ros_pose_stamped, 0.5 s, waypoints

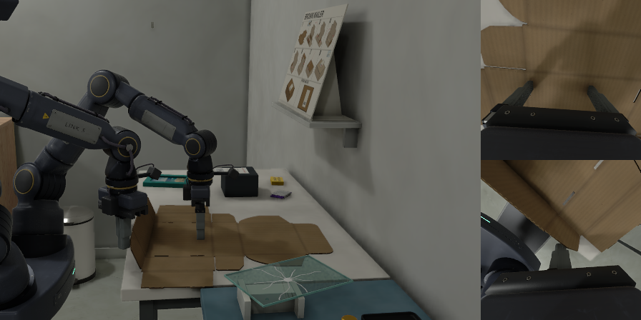R 345 -170 57, 0 0 -100, 74 -67 0, 0. L 515 46 15, 1 0 -100, 0 -100 0, 110. Base. Camera 505 -1268 496, 8 97 -22, 100 -8 3
right_pose: {position: {x: 0.3449, y: -0.1697, z: 0.0565}, orientation: {x: -0.914, y: -0.407, z: -0.003, w: 0.001}}
right_gripper: {position: 0.0000}
left_pose: {position: {x: 0.5147, y: 0.0456, z: 0.0148}, orientation: {x: 1.000, y: -0.002, z: 0.005, w: 0.000}}
left_gripper: {position: 0.1099}
base: {forward: 0.0000, left: 0.0000, turn_left: 0.000}

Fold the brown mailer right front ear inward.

right_pose: {position: {x: 0.4115, y: -0.1493, z: 0.0571}, orientation: {x: -0.969, y: -0.248, z: 0.001, w: 0.000}}
left_pose: {position: {x: 0.5120, y: 0.0456, z: 0.0023}, orientation: {x: 1.000, y: -0.004, z: -0.001, w: -0.001}}
left_gripper: {position: 0.1100}
base: {forward: -0.0002, left: -0.0001, turn_left: 0.000}
